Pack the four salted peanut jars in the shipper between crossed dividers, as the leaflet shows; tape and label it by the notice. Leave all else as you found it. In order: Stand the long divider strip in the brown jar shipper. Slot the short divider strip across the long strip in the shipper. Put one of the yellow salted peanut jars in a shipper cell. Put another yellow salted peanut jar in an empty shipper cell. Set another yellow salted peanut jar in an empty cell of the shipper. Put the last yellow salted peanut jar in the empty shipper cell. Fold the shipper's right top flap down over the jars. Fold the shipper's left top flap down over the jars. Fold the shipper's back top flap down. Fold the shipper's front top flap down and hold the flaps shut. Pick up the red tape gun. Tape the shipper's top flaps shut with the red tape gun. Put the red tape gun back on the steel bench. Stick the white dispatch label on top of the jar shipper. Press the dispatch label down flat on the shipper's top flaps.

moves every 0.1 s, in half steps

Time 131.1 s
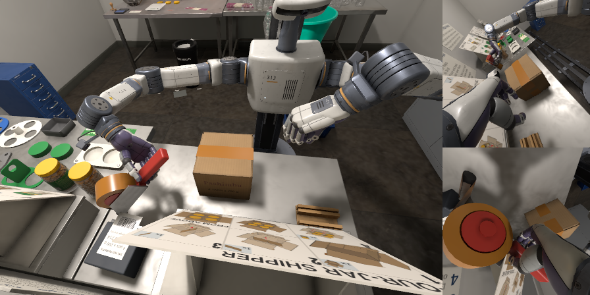C550 R442613320550513414542583537016t515533624i521564625m504563625r488561622l473560609e422605430 L546597336500600501599500489021t515478624i515428625m506457575r490460566l479461560e637577365

R512524520504464520500
R512524520506464519500
R512524520505466517500
R512524520506466519500
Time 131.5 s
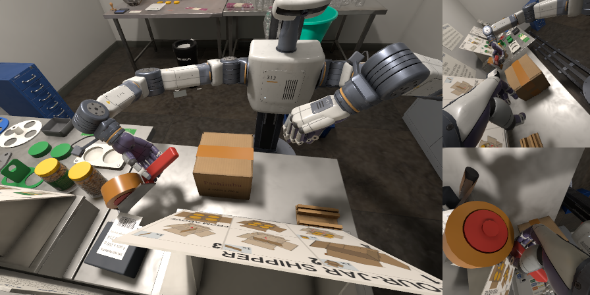C550 R444619325567523429522585548016t515533624i521565625m504563625r488561622l473560609e424604425 L546597336500600501599500489021t515478624i515428625m506457575r490460566l479461560e637577365

R510524521504466520500
R506522523504466520500t494526488i499478491r500498499
R503522526506466521500
R499522529506466523500
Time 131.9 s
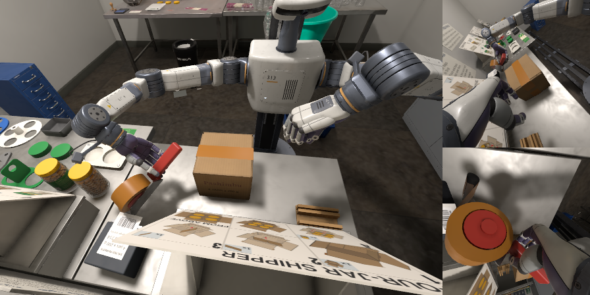C550 R446624331578535448498584554016t515533623i520565625m504563625r488561621l473560609e425604421 L546597336500600501599500489021t515478624i515428625m506457575r490460566l479461560e637577365

R497522529506468523500e506486489
R493520528506470523500
R491518528504470524500
R487518527505470526500
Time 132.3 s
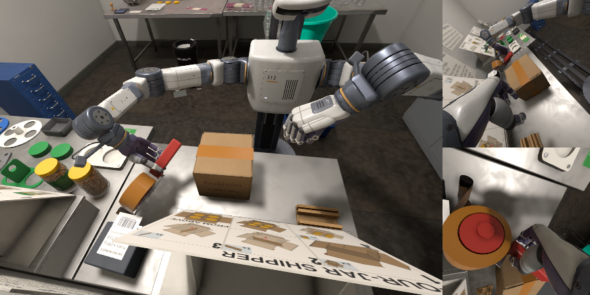C550 R445628336580548464476581554016t513532623i520564625m504563624r488561621l473560609e426601419 L546597336500600501599500489021t515478624i515428625m506457575r490460566l479461560e637577365

R484516525505472528500
R482514526505474528500t497526489m500494498
R484516525505474528500
R484516525505474528500
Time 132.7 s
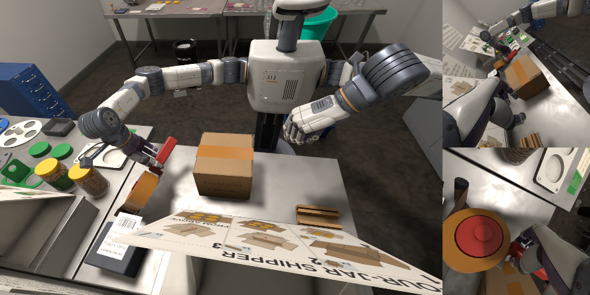C550 R441633343574566484448570549016t513532623i520563625m504563624r488562622l473560609e427600419 L546597336500600501599500489021t515478624i515428625m506457575r490460566l479461560e637577365

R482516526505472528500e499484508
R482516526505472526500e499476508
R484516525507474525500t499527489i501480492r500497499l499499500e500476512
R484516525505474528500e498480513
